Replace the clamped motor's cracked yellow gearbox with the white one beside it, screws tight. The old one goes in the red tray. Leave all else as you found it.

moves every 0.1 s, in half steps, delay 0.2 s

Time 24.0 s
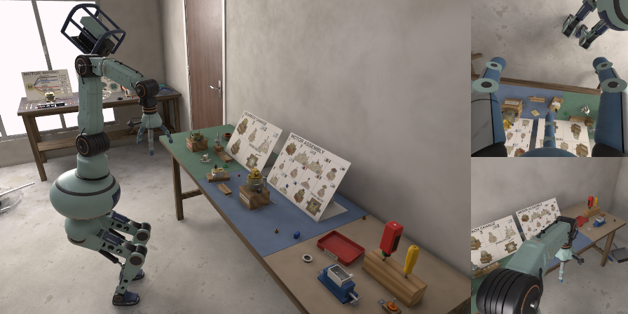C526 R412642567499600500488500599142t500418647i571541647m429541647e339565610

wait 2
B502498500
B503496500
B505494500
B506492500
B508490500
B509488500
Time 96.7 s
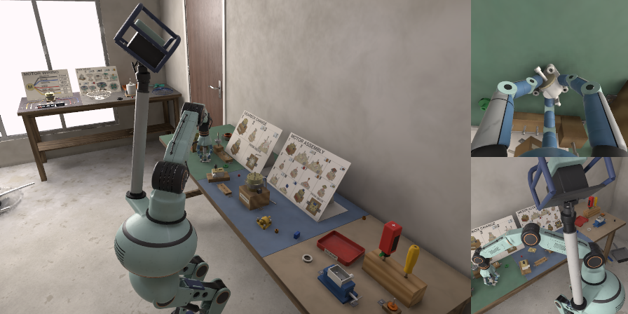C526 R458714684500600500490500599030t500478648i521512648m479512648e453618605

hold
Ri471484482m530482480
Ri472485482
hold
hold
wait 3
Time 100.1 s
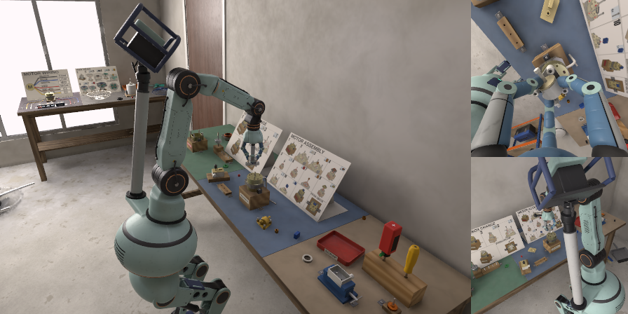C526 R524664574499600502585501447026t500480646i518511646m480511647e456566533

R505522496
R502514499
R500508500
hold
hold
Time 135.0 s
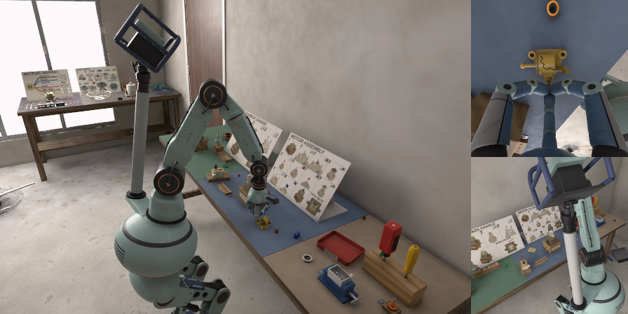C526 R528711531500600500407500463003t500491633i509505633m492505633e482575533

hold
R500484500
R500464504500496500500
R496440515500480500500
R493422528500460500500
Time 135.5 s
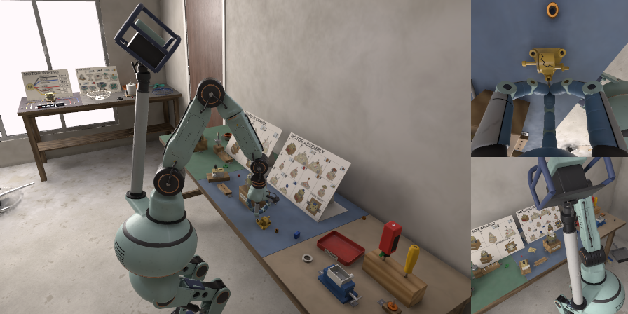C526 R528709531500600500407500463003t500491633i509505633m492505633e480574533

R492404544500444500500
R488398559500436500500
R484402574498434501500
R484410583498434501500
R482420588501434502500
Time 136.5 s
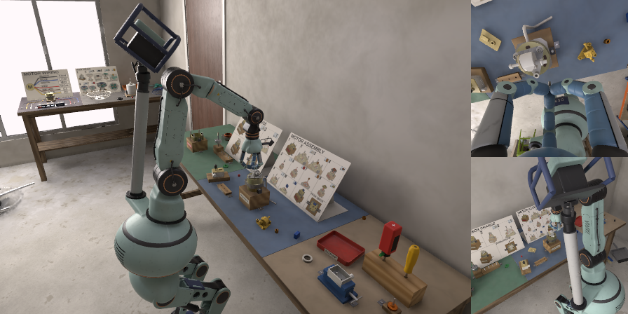C526 R522668562501600499475499403003t500491633i509505633m492504633e451565530

R499522503
R501514502
R500508500
hold
hold
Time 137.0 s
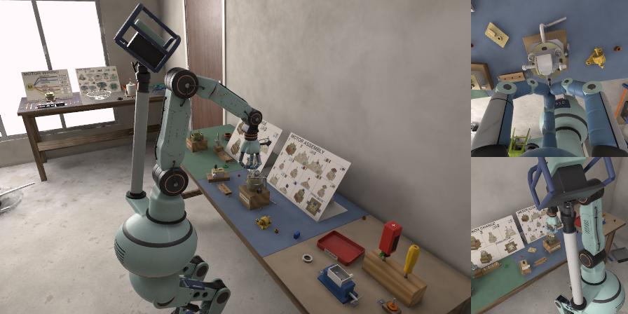C526 R521672567500600500481500402003t500491633i509505633m492504633e454566532

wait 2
R501502502
R501506502
R500510500501500497500
R497512499500500496500
R495510498
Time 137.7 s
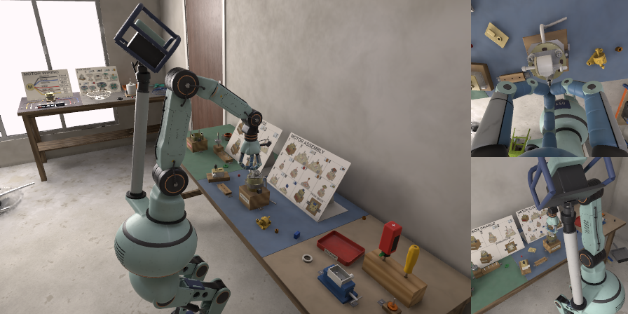C526 R521673567500600500481500402003t500491633i509505633m492504633e455566532

R495506498
R495506498i496498497m503499498
R496506497
R497506499
R500506500
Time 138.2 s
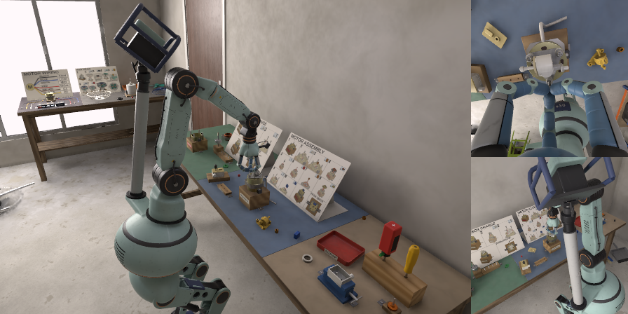C526 R520675567502600500481500402003t500491633i509505633m492505633e454566532

R500506500
R500504500
R500504500
hold
hold
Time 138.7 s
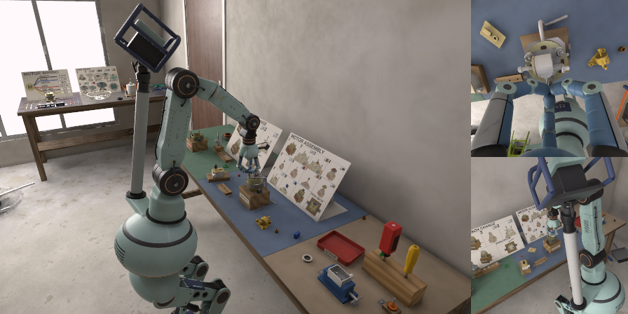C526 R520677567502600500481500402003t500491633i509505633m492505633e455566532

hold
Rt500502499i497499498m502499499
Rt500501500i499500500m501500500
Rt500498500i501501500m499501500
Rt500496500i503502500m497502500
hold
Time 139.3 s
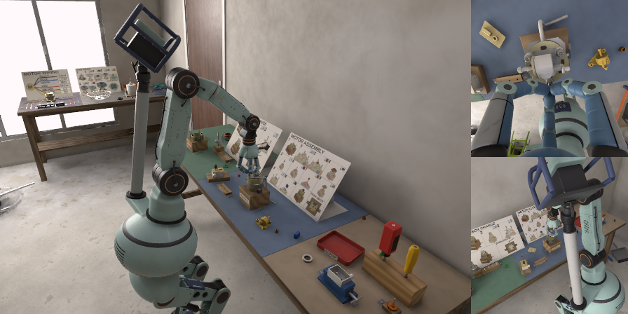C526 R520677567502600500481500402003t500491633i509505633m492505633e455566532

Ri502501500
hold
hold
R500486500
R500472500
R500456500
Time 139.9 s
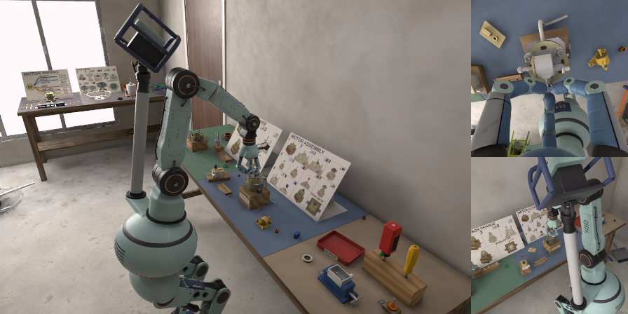C526 R520677567502600500481500402010t500487633i511507633m489507633e455566532

R500444500500500504500
R502450499
R503464501
R500482500
hold
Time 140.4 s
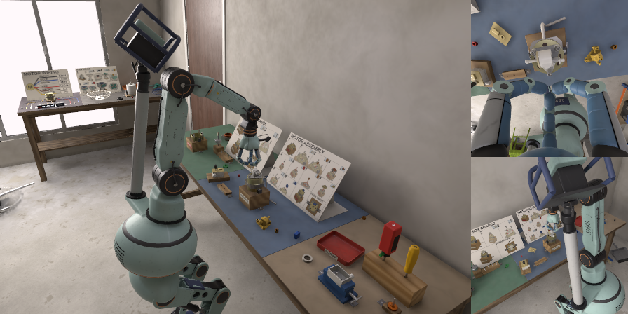C526 R520666567501600500481500402010t500487633i511506633m489507633e451565530

hold
hold
Rt500497502i503501502m497501502
Rt500484511i514508511m485508511
Rt500462517i537521518m463521517
Rt500444513i547528513m453528513
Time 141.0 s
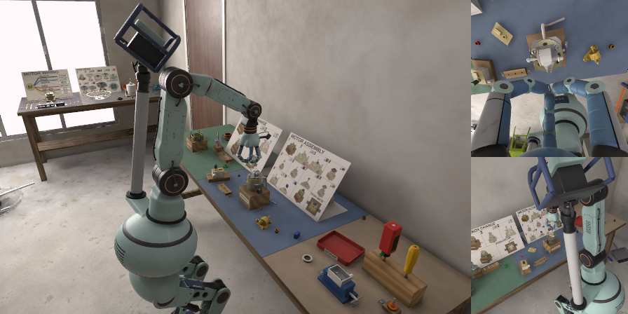C526 R520663567500600500481500402013t500485634i512507634m488507634e450565530

Rt500448503i543525504m457525504
Ri529517497m471517497
Rt500485496i515509496
hold
hold
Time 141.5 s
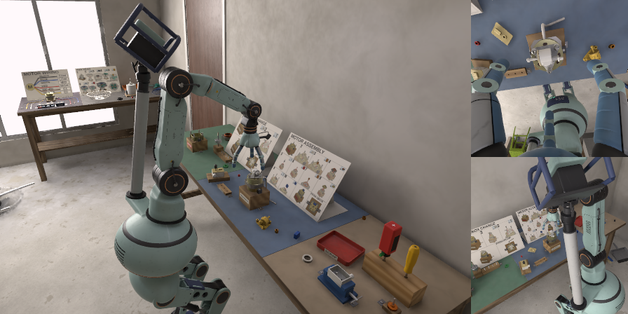C526 R520663567500600500481500402140t500421648i567539648m433539648e450565530

hold
hold
B500498500
B499494500
B499490500
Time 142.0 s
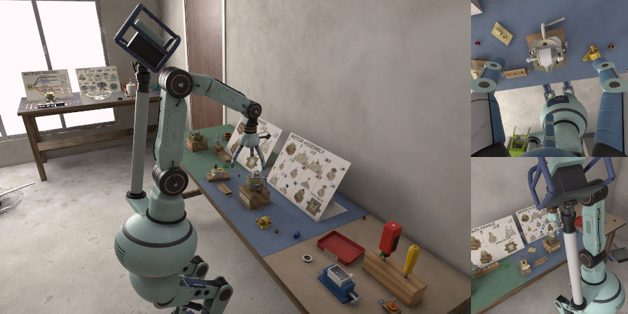C526 R520663567500600500481500402142t500418646i571541646m430541647e450565530

B499486500
B498482500
B497478500
B497475500
B497472500
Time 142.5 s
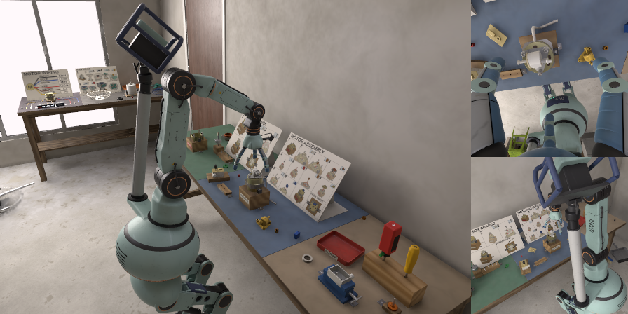C526 R523664561500600500481500402142t500418646i571541646m430541647e453565524

R501500502 B497470500
B497467500
B496466501
B496464501
B496463500
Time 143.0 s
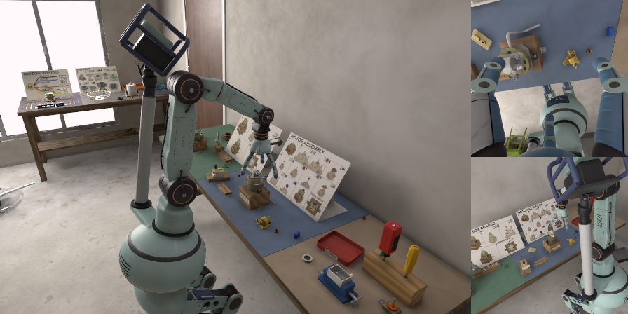C526 R532663547501600500481500402142t500418646i571541646m430541647e461565511

B496462500
B496461500
B496461500
B496463500
B496463500
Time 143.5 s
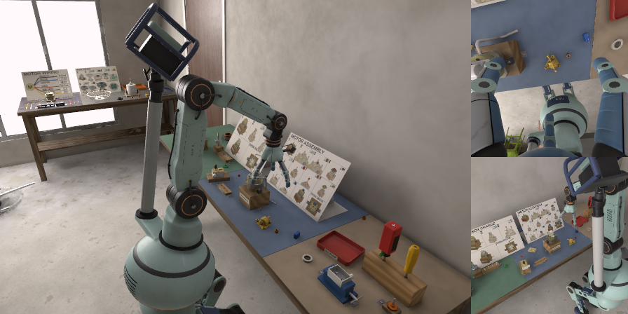C526 R542663529500600500481500402142t500418646i571541646m430541647e471565493

B496465500
B496467500
B497469500
B497471500
B497474501
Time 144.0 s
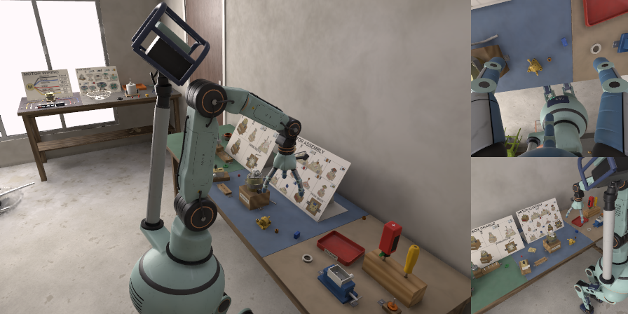C526 R552663512500600500481500402142t500418646i571541646m430541647e481565477

B497477501
B498481500
B499484500
B499488500
B499492500
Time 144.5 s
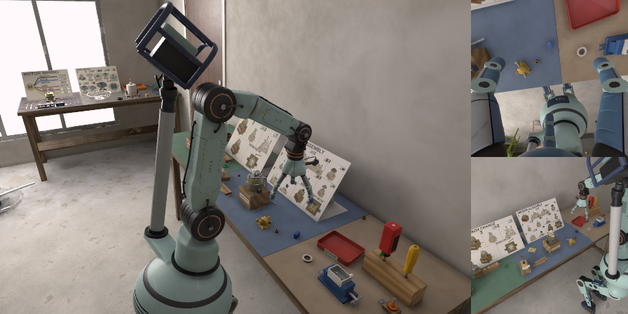C526 R558663502500600500481500402142t500418646i571541646m430541647e488565465

hold
hold
hold
hold
hold
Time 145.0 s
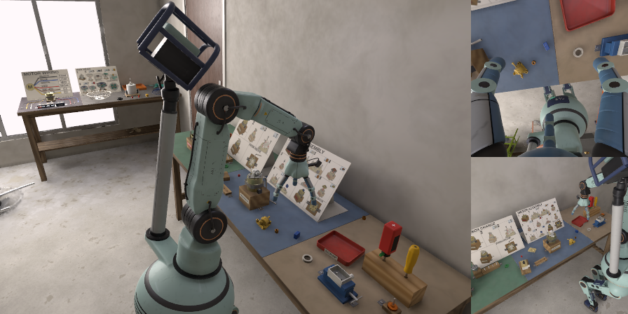C526 R560663499500600500481500402142t500418646i571541646m430541647e490565462

R512504488
R525510477500494500500
R536516468502470499500
R540516463503446496500
R541516461503434496500
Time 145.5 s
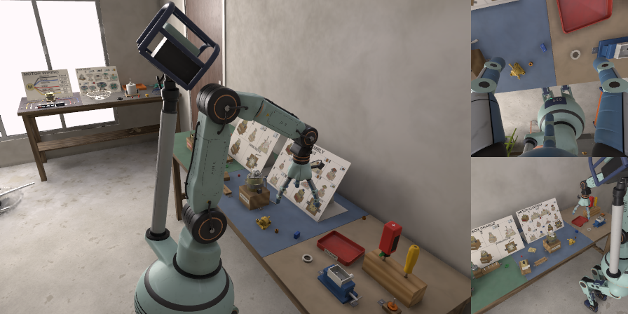C526 R563665496500600500486500401142t500418646i571541646m430541647e491565463

R542518458503430496500
R544520457504430494500
R544518457504430494500
R543516460504430494500
R543518460503430492500
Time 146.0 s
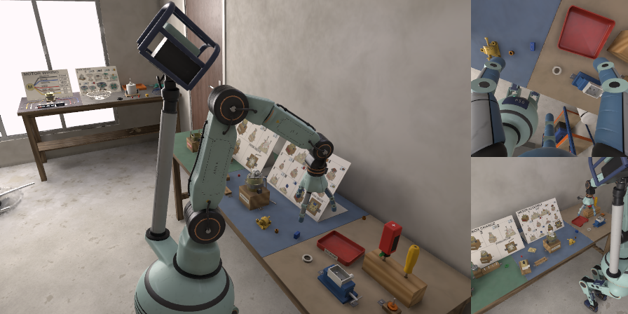C526 R575670485502600505546504411142t500418646i571541646m430541647e498566465

R542520458500430491500
R544518457500430491500
R542518458502430490500
R542518458502428490500
R542518458502428490500
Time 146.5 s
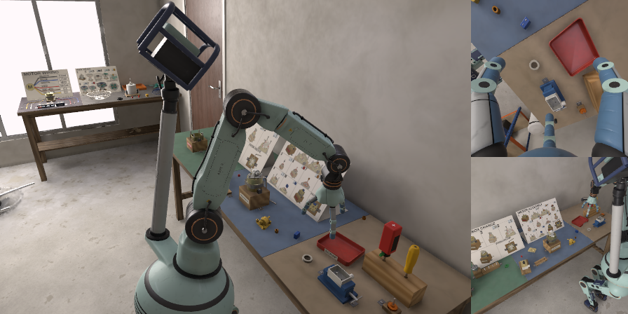C526 R586675474503599510591502458142t500418646i571541646m430541647e508569465

R545518459501430488500
R543522460501430488500
R540526463501434488500
R538536469501444488500
R535544475500458491500
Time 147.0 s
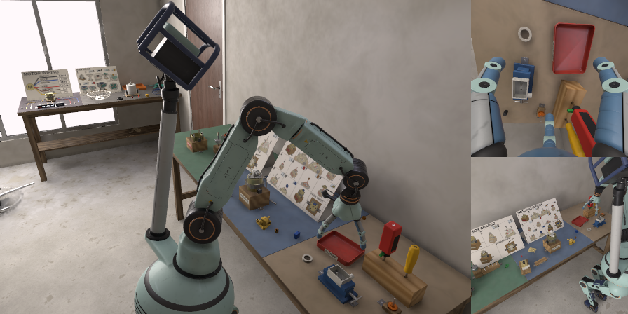C526 R597680463504599515597493522142t500418646i571541646m430541647e519573462

R524542486500478496500
R514534493
R507522497499500498500
R504514500499500498500
hold
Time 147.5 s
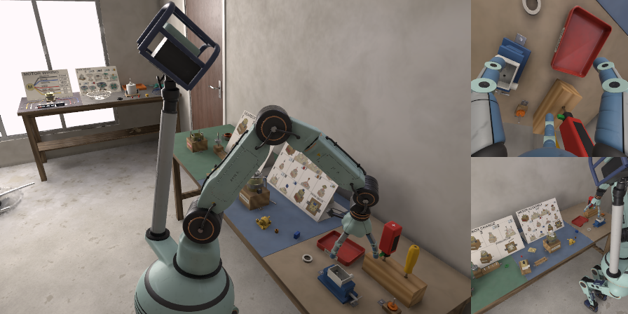C526 R604690459504598517588488546142t500418646i571541646m430541647e530579459

R500502500
hold
hold
hold
R509502505
R518504509
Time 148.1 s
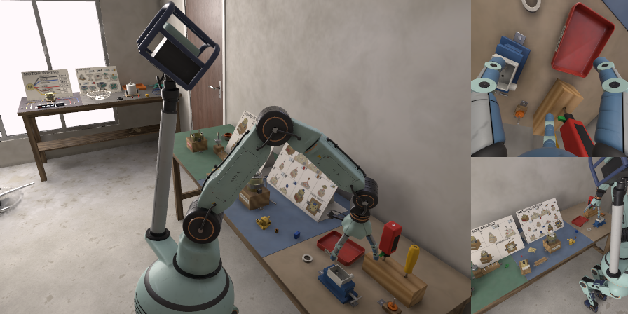C526 R605691459505598517588488546142t500418646i571541646m430541647e531580459

R520504510
R518502509
R512502507
R512500507
R512500507
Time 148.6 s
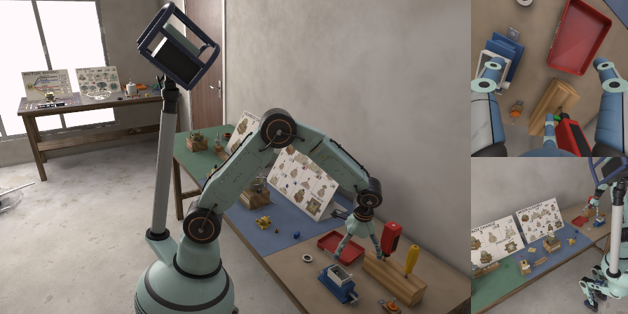C526 R609692460505598517588488546142t500418646i571541646m429540647e534582460

R510500506m500503499
Rm500505498
R503500501m500503499
hold
Rm499500500
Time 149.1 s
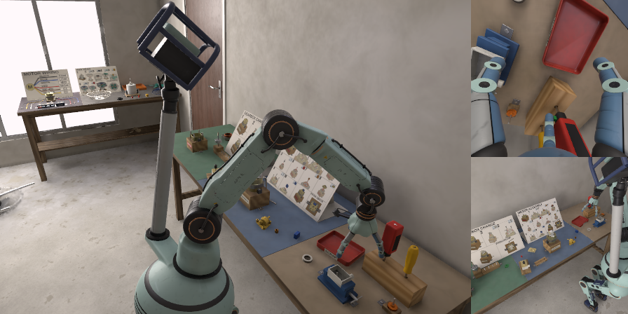C526 R611692462505598517588488546142t500418646i571541646m429541647e535583460

R497498499t500506500i494496500m506497500
R489490496t500513500i489493500m511494500
R481478487500498500500t500513500i490494500m510494500
R476456472496488500500t500510500i490494500m509494500
R481436456491478500500t500506500i490494500m510494500
R507418444488470499500t500505500i496498500
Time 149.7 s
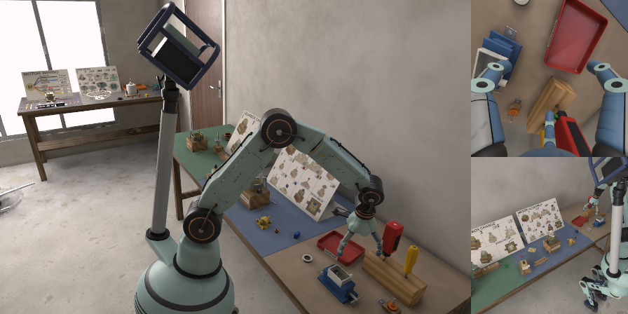C526 R609689461505598517588487547125t500429646i561535647m439536647e533581460

R533408440488466499500t500505500i496498500m504498500
R565410451487464502500t500506500i498499500m502499500
R587418470487464502500t500501501i490494500m508495500
R597428498487464502500t500501500i498499500m501499500
R593438523487466502500t500503500i494497500m506497500
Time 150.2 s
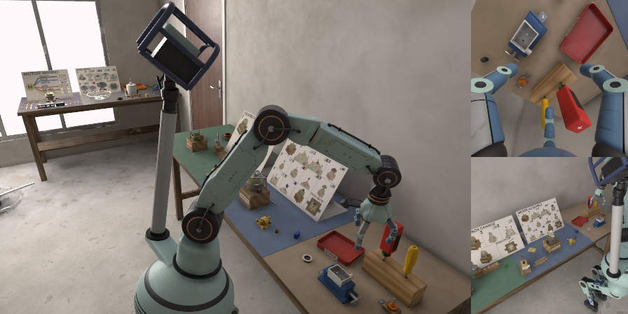C526 R614668447503600509572492569106t500438647i553531647m448530647e531579457

R567468543491476500500t500502500i503502500m497502500
R540500552496486500500t500501500
R520518537
R508524516500498500500i502501500
R503520505
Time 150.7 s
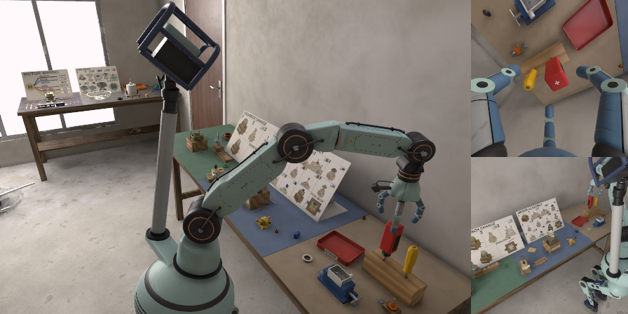C526 R633656453500600500552500585099t500441647i549529647m451528647e547593457

R501514502
hold
hold
R500500500
hold
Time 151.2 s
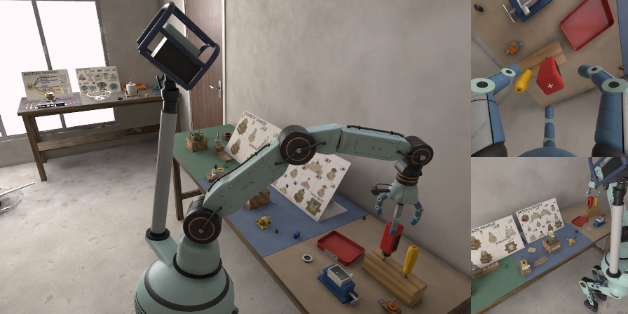C526 R634660455500600500551500586102t500441647i551529647m449529647e548594458

hold
R505514502t500507500i495497500m505497500
R510530502t500513500i490494500m510494500
R505554502
R500574500500502500500i490494500m510494500
R496584500t500503500i490494500m510494500
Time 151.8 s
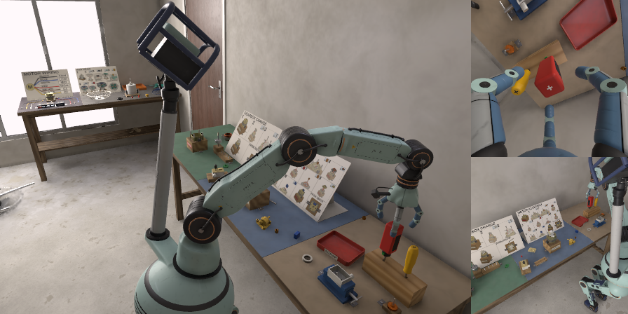C526 R636665455500600500551500586087t500449647i545526647m455526647e549595458

R497582499t500511500i490494500m510494500
R498564501t500512500i489494500m511494500
R498544501t500512500i489494500m511494500
R498520501t500513500i489494500m511494500
Rt500513500i490494500m510494500
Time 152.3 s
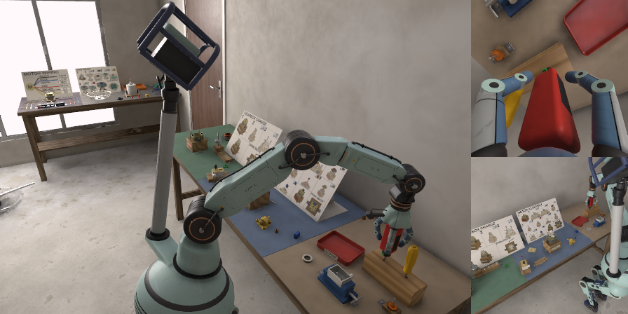C526 R635684455499600500552500585059t500461647i532519647m468518647e552598459

Rt500501499i495497499m499500499
Rt500506497i494496497m508494496
Rt500515493i483489491m520487490
Rt500525490i474485485m530482484
Rt500527489i472484483m532481482
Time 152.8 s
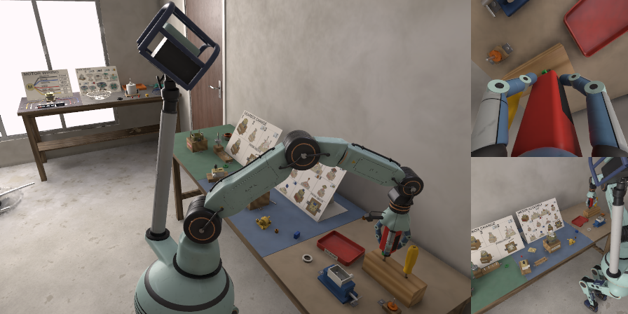C526 R635686455500600500552500586043t500469647i523514647m474516647e552599459

Rm530480482
Rt500525489
hold
Rm529479482
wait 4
R500496500
hold
Ri472485483m529478482
hold
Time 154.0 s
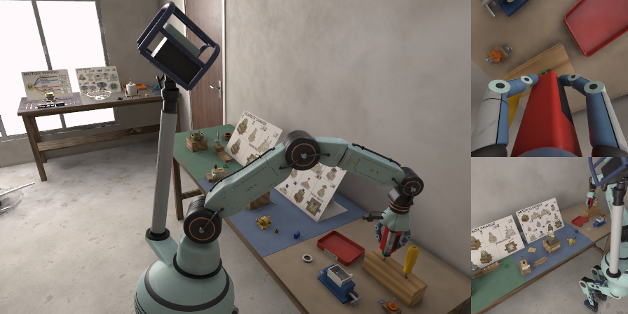C526 R635686455500600500552500586040t500471646i522513646m476516646e552599459

hold
R500482500
R500462500
R500436500
R495414504
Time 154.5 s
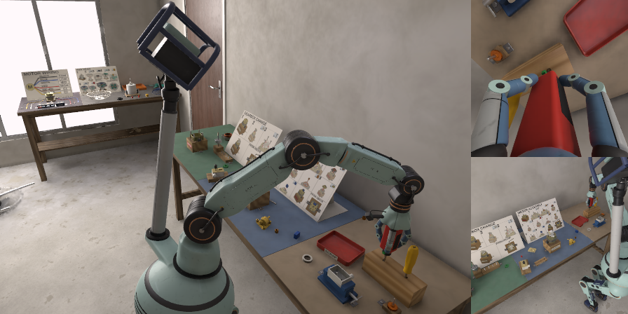C526 R635684455500600500552500586040t500470646i521513646m476516647e552599459

R481410520m529477482
R461416543
R438440569
R421460586
R414468594
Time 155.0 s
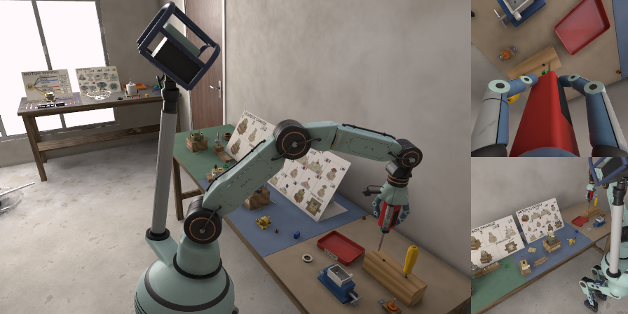C526 R629663461500600500552500585040t500470646i521513646m475515647e544591461

R412468595
R414470594
R414470594
R414470594i474485484m529478482
R413468597
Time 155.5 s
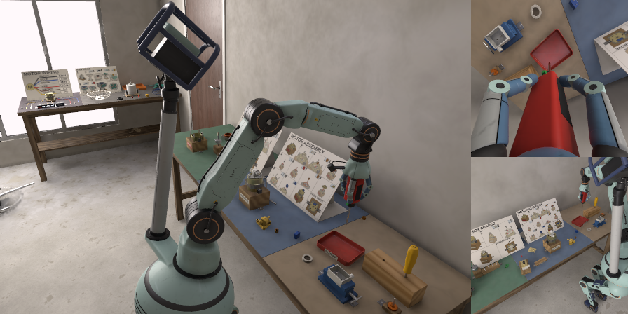C526 R606655487500600499552500585040t500470646i521513646m475515647e524577469

R413468597
R413470597
R413470597
R413468597
R415470596
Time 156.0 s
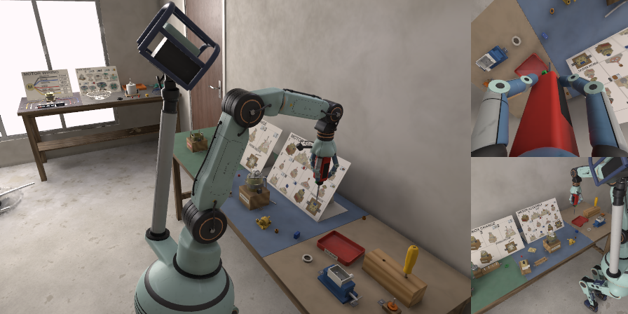C526 R583647513501600499552500585040t500470646i521513646m475515647e509571472

R413470597
R415470596
R413470597
R413470597
R413470597
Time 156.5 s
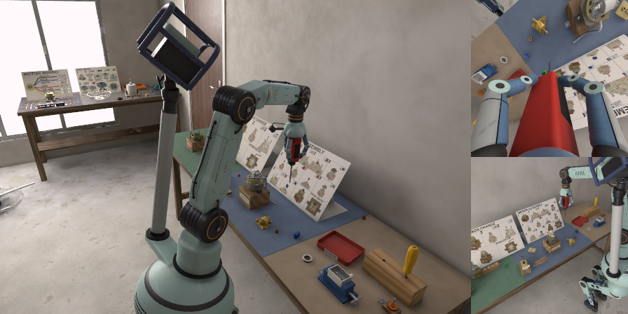C526 R560639538501600499552500585040t500470646i521513646m475515647e503569474

R414470594504500503500
R420478589i475485485m529478481
R438500569
R460524546
R480534523
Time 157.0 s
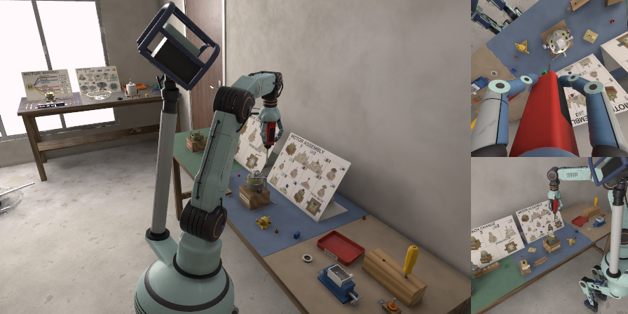C526 R538632563501600500552500585040t500470646i521513646m475515647e502572483

R494530507
R500522500
R500512500
R500504500
hold
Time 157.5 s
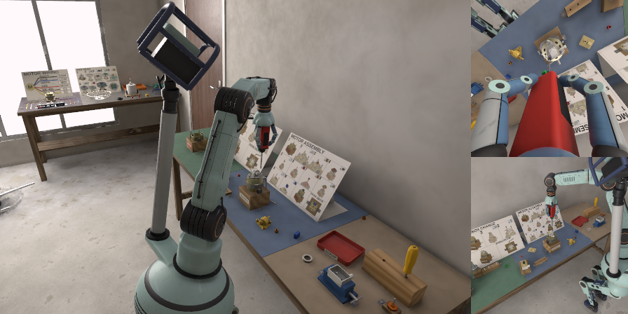C526 R534640567500600500552500585040t500470646i521513646m475515647e502573487

hold
Rt499525489i476485486
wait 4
R500500500
hold
hold
hold
